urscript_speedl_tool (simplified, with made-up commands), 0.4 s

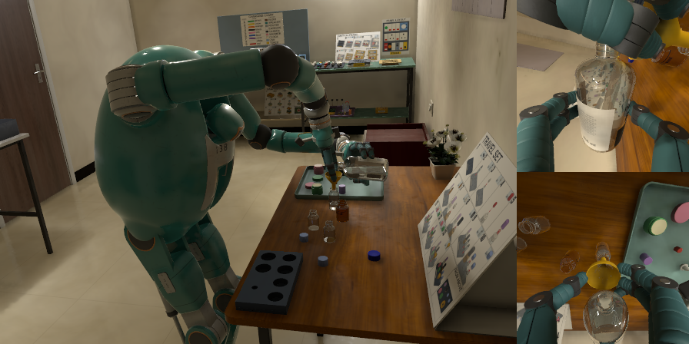R 181 468 1247, 20 98 1, 10 -3 99, 41, tips 0 -29 145, 12 27 146, -12 30 147. L 276 460 1243, 14 4 -99, -15 99 2, 58, tips 0 39 145, 12 -37 147, -12 -37 147. Base. Camera 587, -3 34 94, 100 8 0

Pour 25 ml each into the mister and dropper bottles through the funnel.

right: speedl(in_tool([0.000, 0.000, 0.000, 0.00, 0.00, 0.00]), a=5)
right: rq_move(203)
right: set_thumb([0.000, 0.000, 0.000])
right: set_index([0.000, 0.000, 0.000])
right: set_middle([0.000, 0.000, 0.000])
left: speedl(in_tool([0.005, -0.019, -0.001, 0.06, 0.00, 0.23]), a=5)
left: rq_move(166)
left: set_thumb([0.000, 0.000, 0.000])
left: set_index([0.000, 0.000, 0.000])
left: set_middle([0.000, 0.000, 0.000])
set_base([0.000, 0.000, 0.000])
